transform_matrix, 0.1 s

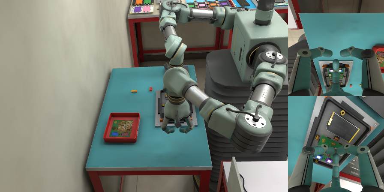R 380 98 63, 0 0 -100, -100 0 0, 7, tips 0 -11 132, 10 5 132, -11 6 133. L 385 346 94, 0 0 -100, 86 51 0, 22, tips 0 20 132, 16 -9 132, -16 -9 132. Base. Camera 403 1055 825, 10 -78 -62, -99 -6 -9
right matrix: 0.004 -1.000 0.004 0.380 -1.000 -0.004 0.000 0.098 0.000 -0.004 -1.000 0.063; gripper: 0.007; thumb: 0.000 -0.011 0.132; index: 0.010 0.005 0.132; middle: -0.011 0.006 0.133
left matrix: -0.507 0.862 0.004 0.385 0.862 0.507 -0.002 0.346 -0.004 0.002 -1.000 0.094; gripper: 0.022; thumb: 0.000 0.020 0.132; index: 0.016 -0.009 0.132; middle: -0.016 -0.009 0.132
base: 0.000 0.000 0.000

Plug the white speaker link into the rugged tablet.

right matrix: 0.003 -1.000 -0.002 0.351 -1.000 -0.003 0.001 0.110 -0.001 0.002 -1.000 0.046; gripper: 0.000; thumb: 0.000 -0.007 0.130; index: 0.003 0.002 0.128; middle: -0.004 0.003 0.128
left gripper: 0.023; thumb: 0.000 0.019 0.132; index: 0.017 -0.010 0.133; middle: -0.017 -0.010 0.132
